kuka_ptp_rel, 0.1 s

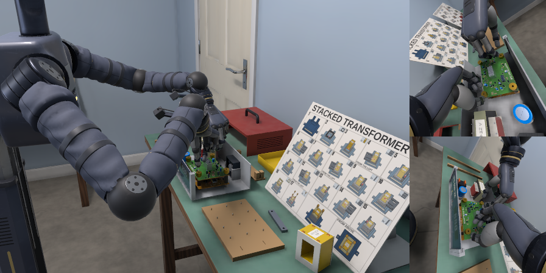R joints 43 43 -47 117 65 -72 -5, 463 -101 927, 0 0 -100, 47 88 0, 20, tips 15 29 124, 24 64 125, 6 65 125, -10 40 66, -21 39 59. L joints 62 30 -68 95 73 -62 -12, 530 14 917, 0 0 -100, -35 94 0, 21, tips 15 -29 124, 23 -65 125, 6 -65 125, -10 -40 65, -21 -39 60. Torso joints 706. Base. Camera 244 -1077 1397, 22 90 -37, 97 -24 -2

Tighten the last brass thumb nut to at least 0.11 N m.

R: PTP_REL {A1 1.53, A2 -0.88, A3 -0.39, A4 -3.82, A5 4.63, A6 -0.63, A7 -8.00}
R: GRIP(20.0)
L: PTP_REL {A1 -0.56, A2 0.54, A3 -0.47, A4 3.51, A5 -5.00, A6 -0.81, A7 8.03}
L: GRIP(20.8)
